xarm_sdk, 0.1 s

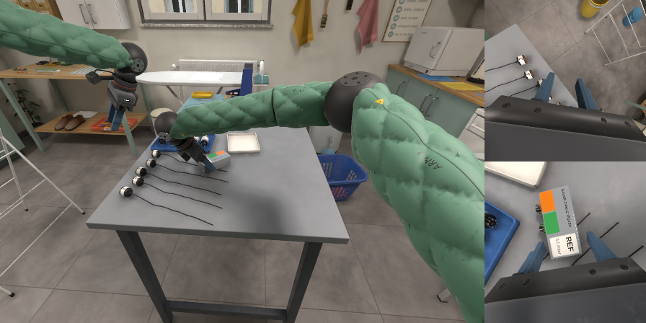R 769 300 35, 38 -33 -86, -63 -78 2, 80. L 689 569 207, -25 42 -87, 65 74 17, 41. Camera 150 26 502, 80 17 -57, 21 -98 0
right.set_servo_cartesian([768.9, 300.0, 35.0, 178.5, -30.1, -38.2])
right.set_gripper_position(618)
left.set_servo_cartesian([689.4, 569.3, 206.9, 168.7, -27.2, 143.8])
left.set_gripper_position(320)

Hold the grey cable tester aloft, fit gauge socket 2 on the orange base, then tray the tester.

right.set_servo_cartesian([770.3, 298.9, 27.2, 179.2, -30.1, -38.6])
left.set_servo_cartesian([689.4, 569.3, 206.8, 168.7, -27.2, 143.8])
